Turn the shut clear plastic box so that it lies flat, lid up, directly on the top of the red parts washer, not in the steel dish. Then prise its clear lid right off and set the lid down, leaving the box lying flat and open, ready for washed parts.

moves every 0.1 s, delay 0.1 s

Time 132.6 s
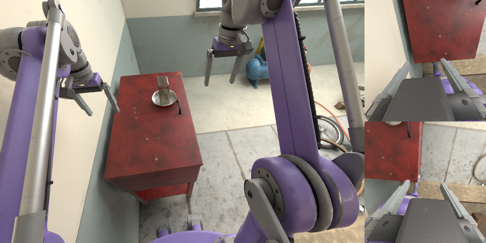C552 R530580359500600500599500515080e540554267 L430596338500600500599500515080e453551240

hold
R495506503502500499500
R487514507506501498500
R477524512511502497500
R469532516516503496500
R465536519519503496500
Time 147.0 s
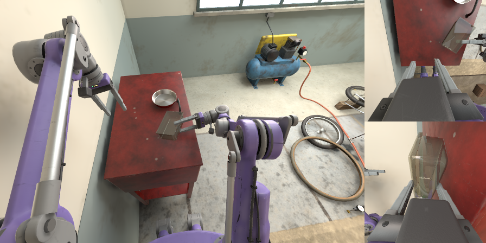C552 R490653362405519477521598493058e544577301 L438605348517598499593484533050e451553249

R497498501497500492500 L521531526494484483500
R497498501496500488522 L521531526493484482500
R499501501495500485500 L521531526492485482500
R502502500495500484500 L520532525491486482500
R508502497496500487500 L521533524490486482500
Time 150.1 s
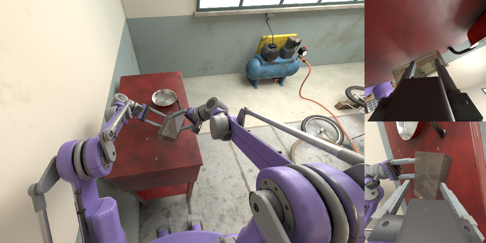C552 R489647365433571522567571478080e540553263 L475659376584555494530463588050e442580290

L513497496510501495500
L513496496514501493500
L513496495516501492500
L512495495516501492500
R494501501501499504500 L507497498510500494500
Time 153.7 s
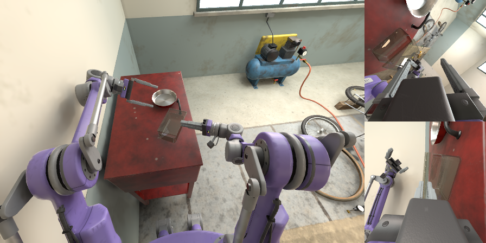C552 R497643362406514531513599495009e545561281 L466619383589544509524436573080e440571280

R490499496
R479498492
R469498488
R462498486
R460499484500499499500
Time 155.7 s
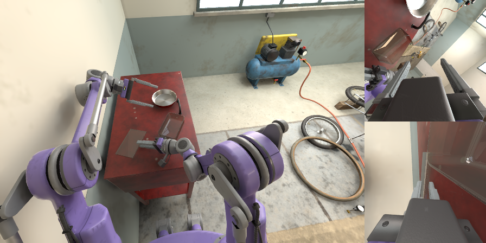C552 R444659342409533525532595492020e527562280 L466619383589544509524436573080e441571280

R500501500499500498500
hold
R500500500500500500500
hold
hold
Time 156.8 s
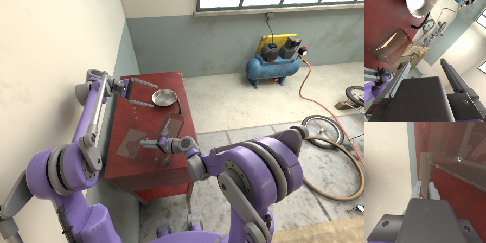C552 R452656341411537524536593490024e532557273 L466619384589544509524436573080e440571280

R517468495500500500540
R515464496500500500540
R512464496500500500527
R509469498
R506476498
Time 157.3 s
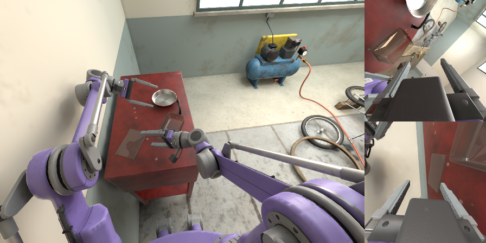C552 R459638339411538524537592490080e541551252 L466619384589544509524436573080e440571280

R503487499
hold
hold
hold
hold
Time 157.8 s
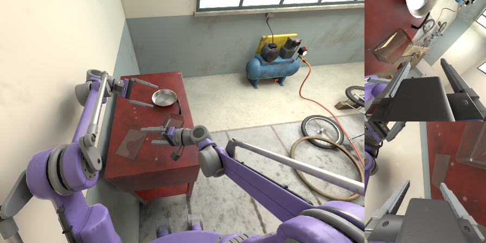C552 R460635338411538524537593490080e542550248 L466619384589544509524436573080e440571280

hold
hold
hold
hold
hold
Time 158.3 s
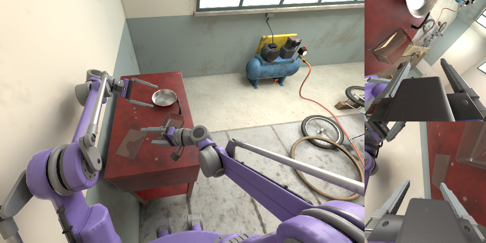C552 R460635338411538524536593490080e542550248 L466619384589544509524436573080e440571280

hold
hold
hold
hold
hold
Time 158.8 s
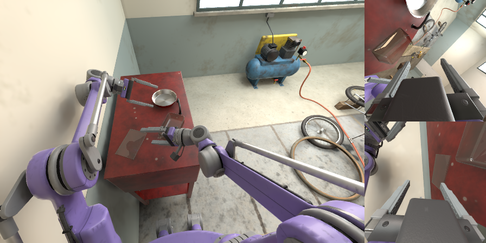C552 R460635338411538524536593490080e542550248 L466619384589544509524436573080e440571280

done
